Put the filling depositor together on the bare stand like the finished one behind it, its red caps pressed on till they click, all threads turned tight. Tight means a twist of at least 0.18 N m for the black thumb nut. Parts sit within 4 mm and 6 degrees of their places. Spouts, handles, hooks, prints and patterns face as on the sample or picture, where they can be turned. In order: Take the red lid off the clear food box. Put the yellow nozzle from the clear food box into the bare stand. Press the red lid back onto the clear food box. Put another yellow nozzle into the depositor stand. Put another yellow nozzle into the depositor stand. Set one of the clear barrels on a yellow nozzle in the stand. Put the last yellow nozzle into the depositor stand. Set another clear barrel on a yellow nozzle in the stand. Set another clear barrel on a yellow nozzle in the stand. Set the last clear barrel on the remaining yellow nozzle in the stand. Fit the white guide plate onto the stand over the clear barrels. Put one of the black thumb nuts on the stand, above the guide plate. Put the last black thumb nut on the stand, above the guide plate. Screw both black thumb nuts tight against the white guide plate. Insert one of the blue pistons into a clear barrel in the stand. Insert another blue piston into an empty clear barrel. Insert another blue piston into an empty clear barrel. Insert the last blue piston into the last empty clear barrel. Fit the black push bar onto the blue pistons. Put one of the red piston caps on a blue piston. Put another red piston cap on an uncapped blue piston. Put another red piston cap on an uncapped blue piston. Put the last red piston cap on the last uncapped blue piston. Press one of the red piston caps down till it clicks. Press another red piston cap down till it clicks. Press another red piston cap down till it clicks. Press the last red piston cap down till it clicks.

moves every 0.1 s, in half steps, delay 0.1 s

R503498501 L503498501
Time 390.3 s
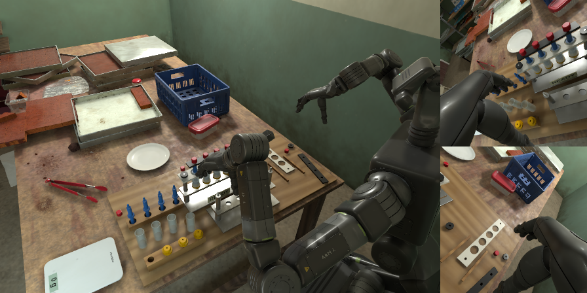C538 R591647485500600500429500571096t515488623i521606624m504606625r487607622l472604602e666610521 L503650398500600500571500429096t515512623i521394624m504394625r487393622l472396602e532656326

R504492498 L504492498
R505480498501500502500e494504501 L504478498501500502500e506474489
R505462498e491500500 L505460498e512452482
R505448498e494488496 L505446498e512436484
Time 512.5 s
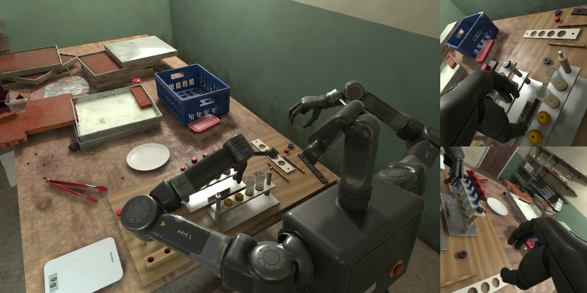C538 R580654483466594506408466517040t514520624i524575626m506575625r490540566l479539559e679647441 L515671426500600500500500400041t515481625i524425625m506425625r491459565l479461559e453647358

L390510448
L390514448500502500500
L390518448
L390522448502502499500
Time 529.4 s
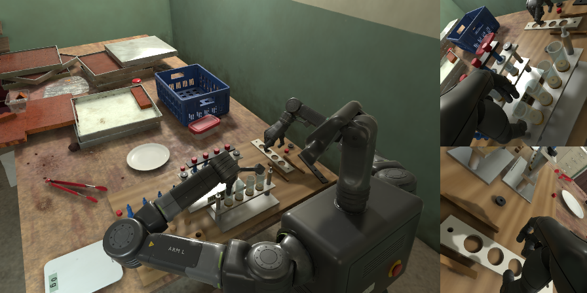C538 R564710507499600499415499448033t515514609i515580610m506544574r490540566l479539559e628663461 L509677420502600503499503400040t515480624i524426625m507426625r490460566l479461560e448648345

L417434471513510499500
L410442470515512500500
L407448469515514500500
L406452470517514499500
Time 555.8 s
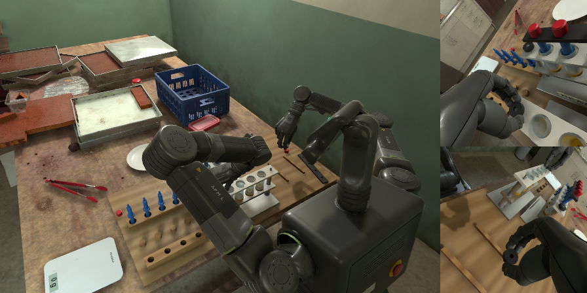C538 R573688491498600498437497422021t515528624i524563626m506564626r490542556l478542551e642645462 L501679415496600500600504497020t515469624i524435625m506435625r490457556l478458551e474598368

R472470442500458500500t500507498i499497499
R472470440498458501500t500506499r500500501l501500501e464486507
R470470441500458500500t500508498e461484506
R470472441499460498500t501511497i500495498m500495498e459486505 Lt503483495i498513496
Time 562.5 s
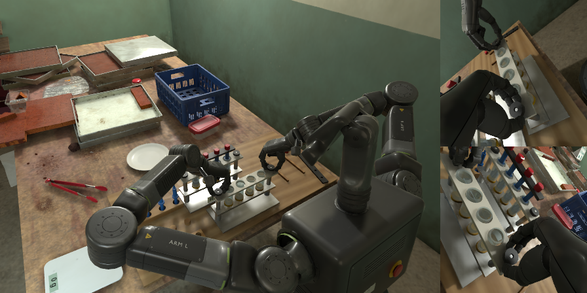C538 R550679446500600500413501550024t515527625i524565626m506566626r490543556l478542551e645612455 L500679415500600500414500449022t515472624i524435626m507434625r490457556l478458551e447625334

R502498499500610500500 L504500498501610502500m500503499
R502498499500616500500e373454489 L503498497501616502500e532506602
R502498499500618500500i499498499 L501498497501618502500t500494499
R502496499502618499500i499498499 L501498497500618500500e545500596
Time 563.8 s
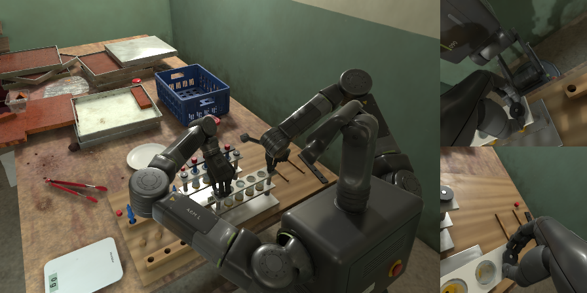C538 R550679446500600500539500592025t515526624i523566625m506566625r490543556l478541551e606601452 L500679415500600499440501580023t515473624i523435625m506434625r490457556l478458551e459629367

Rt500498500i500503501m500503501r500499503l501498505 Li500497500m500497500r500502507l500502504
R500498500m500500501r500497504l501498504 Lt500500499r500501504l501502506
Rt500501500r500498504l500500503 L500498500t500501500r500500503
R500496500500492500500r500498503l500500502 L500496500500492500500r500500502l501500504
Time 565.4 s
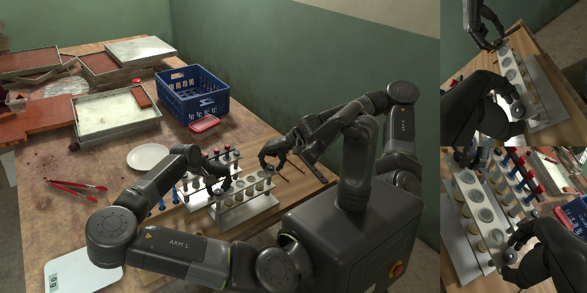C538 R550678445501600500406501533034t515522624i523572625m506571625r490540566l479539559e648613454 L500678415500600500424500435035t515478625i523428625m506428625r490460566l478461559e448623331

R500498500501424502500e505552515 L502496499502424499500
R502498499501424502500 L503498497500426500500e512466497
R502498499500422500500 L501498497498422501500e503492512
R502498499500418500500 L500498500500418500500
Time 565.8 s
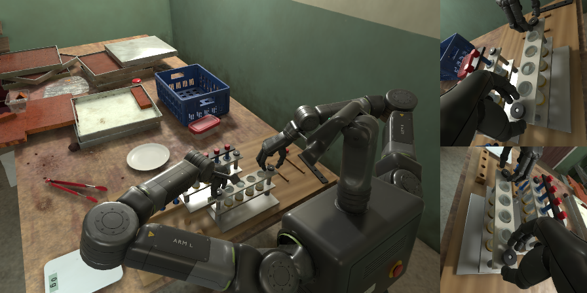C538 R550678446500600500402500482034t515522624i523572625m506571625r490540566l479539559e650621456 L500678414500600500466500406035t515478625i523428625m506428625r490460566l478461559e450613327

R501500497500416500500 L498498501502416499500
R501498497500406500500e438528523 L500496500502406499500
R501498497500396500500 L502496499500394500500
R501498497500388500500e403514519 L503498501500386500500
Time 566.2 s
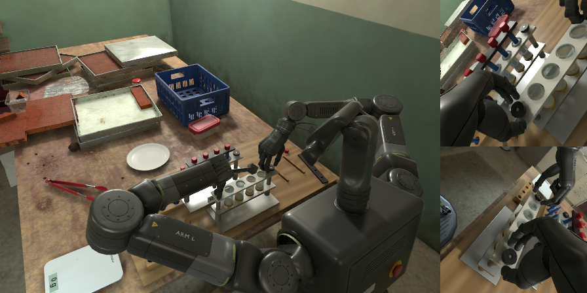C538 R550678446501600500428500430034t515522624i523572625m506571625r490540566l479539559e642628461 L500678414500600500524500403035t515478625i523428625m506428625r490460566l478461559e452610335

R502500499500382500500 L502498499500382500500
R502498499501378502500e391504506 L500498500500380500500e569464612
R501500497500380500500t500502500i500498500m500498500 L501500497498380501500t500497500m500502501
R501500497502406499500t500504500i500495500m500495500e417498495 L501502497498404501500t500494500i500503501m500504501
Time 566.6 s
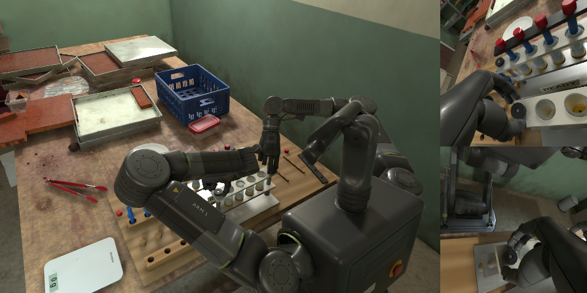C538 R550678446500600500500500400034t515522624i523572625m506571625r490540566l479539559e622631464 L500678415500600501586500449035t515478625i523428625m506428625r490460566l478461559e463602356

R501504497502436499500t500504500i500495500m500495500 L503504497498434501500m500505500
R502502499502468499500t500504500i500495500m500496500 L500504496500466500500i500504500m500505499
R501500497502488499500i500498499m500498499 Lt501497499i500502499m500502499
Rt501514496i500494498m500494497r500501499l500500499 L501500497t502489497i500505498m500504498r500500499l501500499
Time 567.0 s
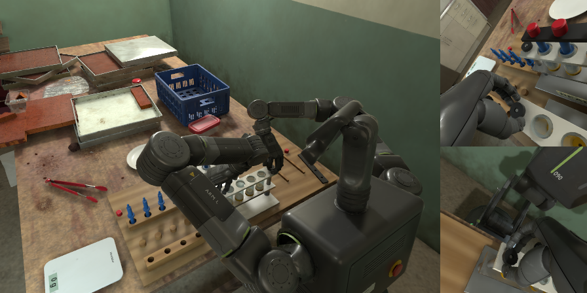C538 R550679446500600499547499412025t515526624i523566626m506566625r490540566l479539559e610631463 L500679415500600500600500496026t514473625i523431626m506433625r490460566l478461559e471601367

R499500498502506499500t502519494i499492497m500492496r500500497l500500497 L502498499498506501500t502481494i499508498m500507497r500500497l501500497
R499500498500540500500t501516495i499494498m500493497 L500498500500540500500t503473490i499511497m499511496
R501498497500582500500t501518494i499493498m500492497r500500497l501500497e566498506 L499498498500582500500t503472489i498512496m499512495r500500497l501500497e460502443
R501498497500610500500t501519494i499492498m499491497r500500497 L499498498500610500500t504473490r500500497l501499497
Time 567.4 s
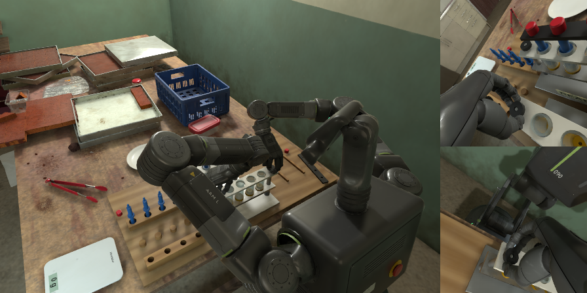C538 R550679446500600500532500405020t516529624i523563624m506565624r490540563l479539557e616631463 L500679415500600500598500481020t514470624i523435624m506436624r490460563l479461557e467602362

R501498497500618500500t502522493i499490498m499489497l501501498e602494499 L499498498500618500500t503475491i499511497m500510496e433524398
R499498498500618500500t502523492i499490497m499488496r500500497l500500498 L500498500500620500500t503478492i499510497m500508497r500500497l500500498
R499498498501616502500t502522493i499491497m500490496l500500498e602484483 L500498500502618499500t503481494i499508498m500507498l500500498e440546384
R499498498501608502500t501517495i499494498m500492497r500501497l500500498 L500498500502610499500t502483495i499507498m500506498r500499497l500500498
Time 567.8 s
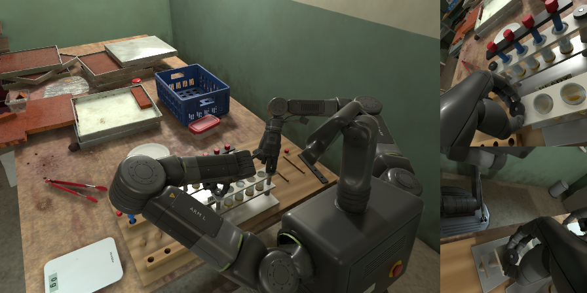C538 R550679446501600500464501407019t515529624i524563625m506564625r490540560l479540554e631630463 L500679414500600499563499422020t514470624i523435624m506436624r490460560l479460554e458606347

R500498500499598503500t501513496i499496499m500495498l500501498 L500498500502600499500t502485496i499506499m500505499l500499498e472532416
R500498500498590501500t500508498i499499500m500497499e558464477 L502498499500590500500t501488497i500505499m500504499
R500498500500584500500t500506499r499501499l500501499 L502498499500582500500t501489497r499499499l500499499
R500498500500578500500l500501499 L502498499502578499500t501490498i500504499m501503499l500499499
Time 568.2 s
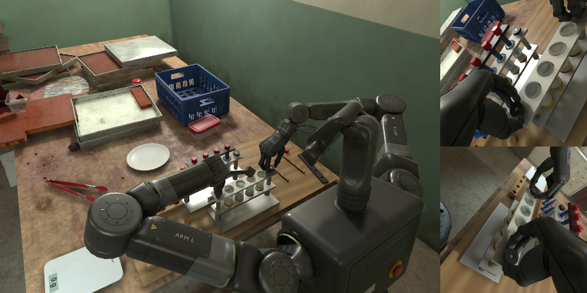C538 R550679446501600500412500452020t516529624i524563625m506565625r490541557l479541552e646625459 L500679414500600499498499400021t515470624i523434625m506436625r490459557l479460552e451612330

R500498500501576502500r500502499e517456479 L502498499502578499500t501492498i499503499r500499499e483546492
R500498500501578502500t500508498i500496499m500495499 L502498499501578502500t501492498m500502499r500499499
R502498499500578500500e491466491 L502498499500580500500t501493498m500502499r500498499
R503498501500582500500e483482501 L504498498500582500500t501492498
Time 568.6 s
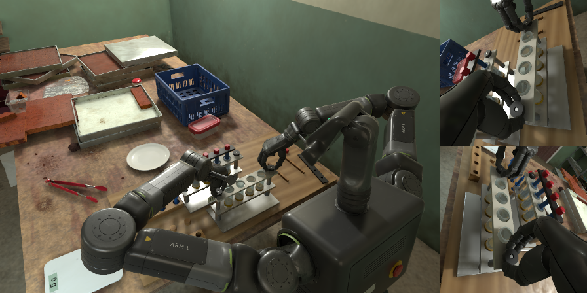C538 R550679446500600500400500503021t515528624i523564625m506565625r490542556l478542551e650616455 L500679415500600500448500415021t515471624i523434625m506436625r490458556l478459551e448620328

R503498501500584500500t500507499i499498500m500496499 L504498498500584500500t501490497i500504499m500504498
R502498499500588500500t500506499 L504498498500588500500t501487496i500506499m500505498
R502498499500596500500t500505499r499500501l500500501 L504498498500598500500t501485496i499507499m500506498
R500500500500608500500t499504499m500497499r499500502e392456504 L504498498500608500500t501484495i499508498m500507498e517518589
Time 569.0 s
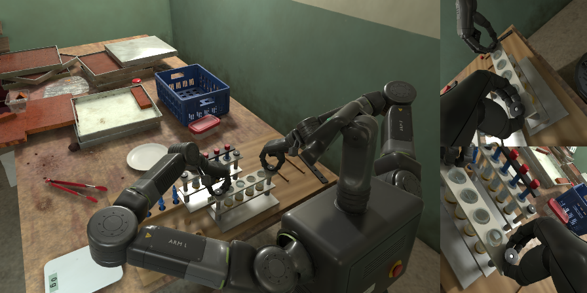C538 R550679446500600500417500556021t516528624i524564625m506565625r490543556l478542551e644612455 L500679415500600500410500457021t515470624i524434625m506436624r490457556l478459551e447627336

R503500501500618500500t499503499i500498499r500499503l501499502 L503498497500616500500t502485496
R503498501500620500500t499502499i500499499m500498499r500499503l501499503e370460487 L503498497500618500500t502486496i499506498m500505498e535506600
R504498498500618500500r500499503l501499503 L503498497501618502500t502488497i499505499
R504498498500618500500t500504499e389484481 L503498497501618502500t502489497i499504499m500504499e546500594
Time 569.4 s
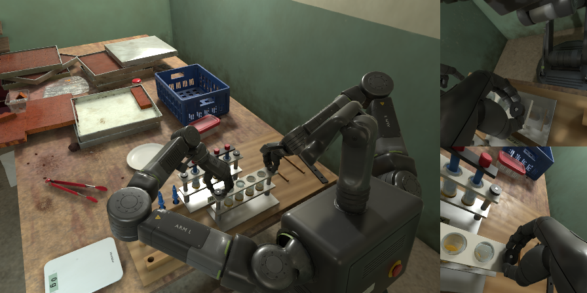C538 R550679446500600499490501599022t515527624i524563625m506564625r490541560l479541554e616603454 L500679415501600500409501541020t514471624i523435625m506436624r490457556l478459551e454630359

R503498497502590499500t501509498i500498500m500496499 L503498497499590503500t502490497m500503499
R503498497502548499500t501513497i499495499m500494498r500500499l500500499 L503498497499548503500i500503499
Rt501517496i499493498m500492497r500501497l500500498 Lt501490498m500502499
R504498498t501515496i499494498
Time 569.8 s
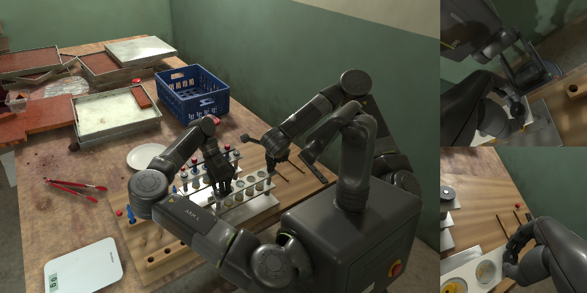C538 R550679446500600501539500592021t515528624i524563625m507564625r490541560l478540555e606602452 L500679415501600500440501580021t515472624i523435625m506436624r490457556l478459551e459631367

Rt500512497i499495499m499494498r500501497l500501498 Lt500487497i500504499m500503499
Rt500507498i499497499m499496498r500500499 Lt500490497i500503499m500502499
Rt500502500i500499500m500499500r500500501l500500501 Lt500497499i500501500m500501500
Rt500499500i500501500m501501500 Lt501501500i500499500m500499500
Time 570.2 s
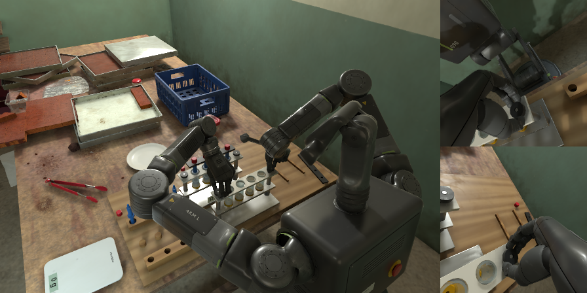C538 R550679446500600501539500592021t515528624i524563625m506565625r490542557l478541552e606602452 L500679415501600500440501580021t515472624i524435625m506437624r490457556l478459551e459631367

Rt500499500i500501500m501501500 Lt501501500i500498500m500498500
Rt500499500i500502500m500502500 L499498498501500502500t500501500i500497500m500497500
Rt500498500i500503500m500503500 Lt500502500i500497500m500497500
Rt499495500i500506500m500505500r500499501l500499501 Lt500503500i500497500m500496500
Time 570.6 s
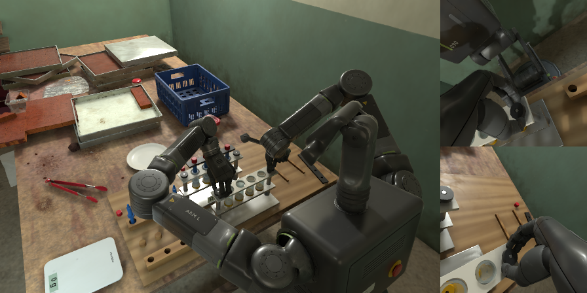C538 R550679446500600500539500592024t516526624i524565625m507566625r490542559l478541554e606602452 L500679414501600500440501580026t515475624i524433625m506435624r490457556l478459551e459630367

Rm500504500r500500502l500500502 Li500499500
Rt499498500r500500502 Lt500502500i500499500m500497500r500500503l501502502
Rr500500502l501500502 Li500499501r500502506l500502505
R500496500500496500500r500500502 L502496499500496500500i500498501m500498501r500504505l500501504
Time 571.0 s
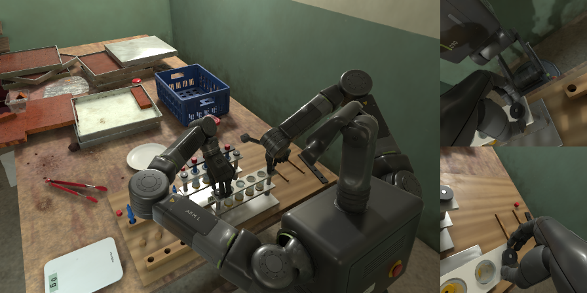C538 R550679446500600500539500592034t515522624i524571625m507571625r490542561l478540556e606602452 L500679415500600500440500580032t515477624i524431625m506430625r490457558l479460552e459630367

R500494500500482500500r500500502l500500502 L502494499500482500500r500502505l500500503
R501492497500462500500r500500502l500500502 L501492497500460500500r500499503e487492475
R501492497498426501500r500500502 L501494497500426500500r500499503l500500502e472490447
R501494497498398501500 L501494497500398500500r500500502
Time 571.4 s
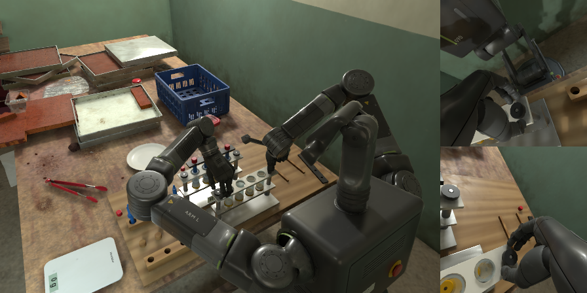C538 R550679446500600500528500596034t515522624i524571625m507571625r490542563l478540558e609602453 L500679415500600500430501572034t515478624i524429626m506429625r490459563l478460556e457630365

R502498499500382500500r500499501l501499501e620528519 L502498499500382500500l500500502
R502498499501380502500m499500500r500499501 L502496499500380500500r500501501
R502498499501380502500e629546504 L502498499502380499500l501500502e473486398
R504498498501386502500r500499501e613538494 L502498499502386499500
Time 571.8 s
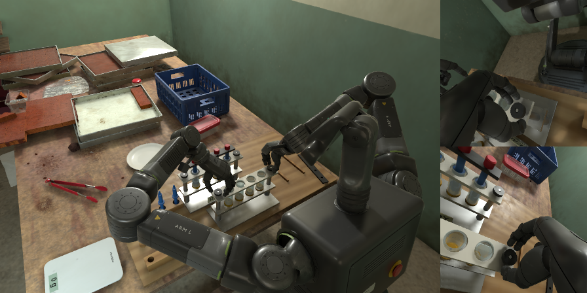C538 R550678446501600499446501584034t515522624i524571625m506571625r490541565l479539559e636609456 L500678414500600499400500495034t515478624i524429626m506429625r490460565l478461558e448628343

R502496499501398502500 L502496499502398499500
R500496500501410502500 L501496497502412499500e498468440
R500500500498416501500 L501498497502416499500
R501498502499420503500 L502498499500420500500e508452464
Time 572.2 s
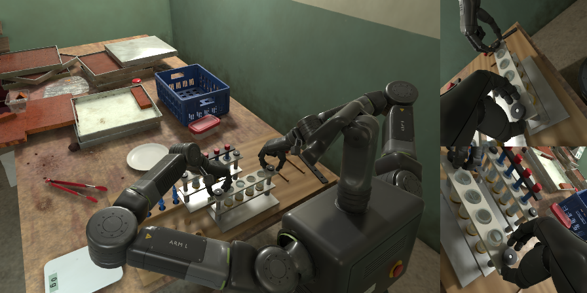C538 R550678445501600500407501538034t515522624i524571625m506571625r490540566l479539559e647613455 L500678415500600500421500439034t515478624i524429626m506429625r490460566l479461559e447624332

R502498499501422502500e510554513 L502498499500420500500
R500498500501422502500 L502498499500422500500
R502500499500420500500 L502498499500420500500e508478508
R502498499500416500500 L501498497500418500500
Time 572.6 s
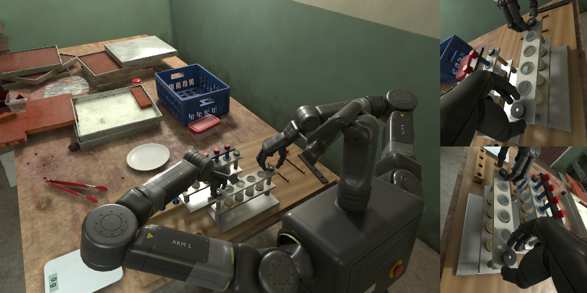C538 R550678446500600500401500485034t515522624i524571625m506571625r490540566l479539559e650622457 L500678415500600500464500407034t515478624i524429626m506429625r490460566l479461559e450615327

R501498497500414500500 L500496500502414499500
R501498497500406500500e440526522 L500496500502406499500
R501498497500396500500 L500496500500396500500
R501498497501388502500e403514519 L500498500500386500500e552448608
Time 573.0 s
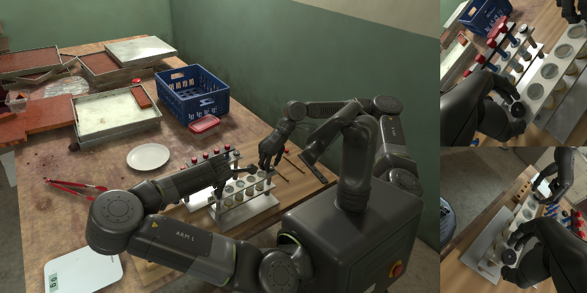C538 R550678446501600500427500432034t515522624i524571625m506571625r490540566l479539559e642629461 L500678414500600500522500402034t515478624i524429626m506429625r490460566l479461559e452610334

R501500497501382502500 L502500499500380500500
R502498499500380500500e390504507 L502498499500378500500e572462615
R502498499502380499500t500502500i500499500m500498500 L501498497498380501500t500498500i500503500m500502500
R501502497502402499500t500505500i500496500m500495500e411500496 L501500497498402501500t500495500i500506500m500505500
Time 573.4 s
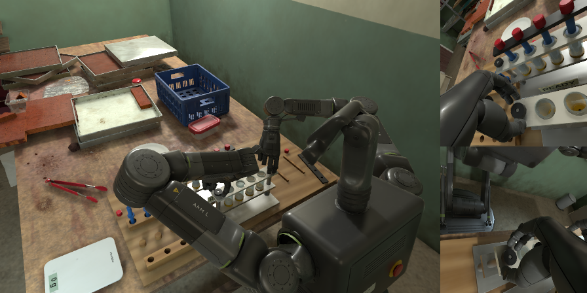C538 R550678446500600499497499400034t515522624i524571625m506571625r490540566l479539559e623631464 L500678415500600501585500447034t515478624i524429626m506429625r490460566l479461559e463602355

R501506497502432499500t500505500i500496500 L503506497498432501500t500495500m500505500
R501504497502464499500t500504500i500496500m500496500 L503506497500464500500t500498500i500502500m500501500
Rt500507498i499498499m500497499 Lt501487497i499506498m500506498r500500499l500500499
Rt501518494i499493498m500493497r500500497l500500498 L501500497500496500500t502479494i498510497m500509496r500500497l500500497
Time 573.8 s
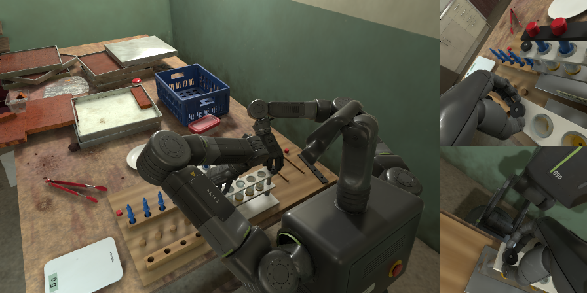C538 R550679446500600499547500412025t515526625i524567625m506566625r490540566l479539559e610632463 L500679415499600500600501496025t515474624i524434626m506433625r490460566l479461559e471601367

R499500498502504499500t502525491i499490497m500490495 L501500497499502498500
R501500497502536499500t502526491m500490496r500500497l501500497e523498503 L499498498499536498500i499511497r500500497l501500497
R500498496500580500500i499491497r500500497 L499498498500580500500t503484495i499510497m500506498r500500497l501499498e464502448
R501498497500610500500t502524492r500500497l501501498 L499498498500610500500t502486496i499509498m500505499l501499498
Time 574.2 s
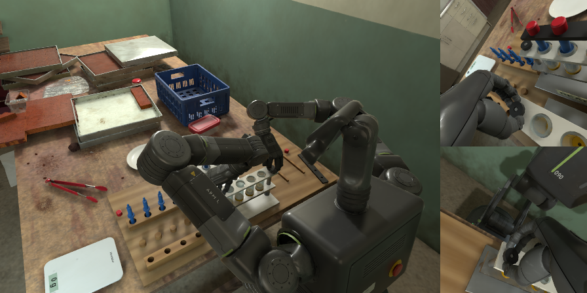C538 R550679446500600500541500409019t516530623i524564624m506564624r490540563l479539557e611632463 L500679415500600500599500490020t514471624i523436625m506436624r490460563l479460556e470601366

R501498497500620500500t501521492i498494498m499491496r500500497l500500498e605498500 L500498500500618500500t502488497i499507499m500503500r500500497l500500498e435524402
R501498497500620500500t501518494i499495499m499493497r500500497l500500498 L500498500500618500500t502490497i499506498l500500498
R499498498501618502500t501514496i499497500m500494498l500500498e605484484 L501498497501618502500t502492498i500504498m500502499r500499497l500500498e440546389
R499498498499610503500t501513496i499497499m500495498r500501498l500501498 L501498497502610499500t502494499i500503499m500501500l500499498e455544398
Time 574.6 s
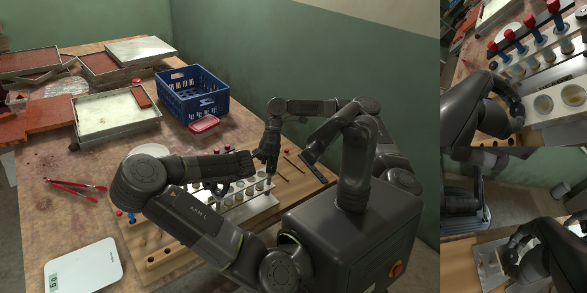C538 R550679446501600501466501406020t516530624i523564624m506565624r490540560l479539554e631631463 L500679415500600499564499423021t514472624i524436626m506436625r490460559l479460553e458605348

R499498498499598503500t501511497i499497499r500501498l500501498 L501498497502598499500t501495499m499500500l500499499e472530416
R499498498499590503500t500506499i500499500m500498500 L502498499500590500500t501494498i499505499m500501499r499498500
R499498498500586500500t500507498i500499500m500497499r499501499l500501499e541460480 L502500499500586500500t501495499i499505499
R499498498500582500500t500510497i500498499 L502498499502582499500
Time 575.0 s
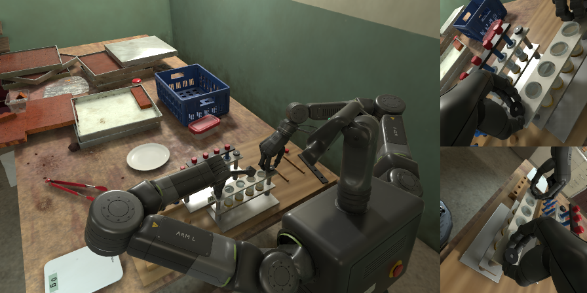C538 R550679446500600500413500450021t516529624i523565624m506565624r490541557l479540552e646627459 L500679415500600500500500400022t515471624i524435625m506435625r490459557l479459552e451612331

R499498498500580500500m500496498r500501499l500501499 L502498499502580499500t502491498i499506498m500503499e482548488
R500498500500578500500t500511497i499497499r500502499 L502498499500580500500t502489497i499507498m500504499r500500499
R500498500500578500500t501517495i499495499m500493498e485446485 L501498497500580500500m500503499
R500498500500580500500t502522493i499492498m500490497 L503498497500582500500l500499499
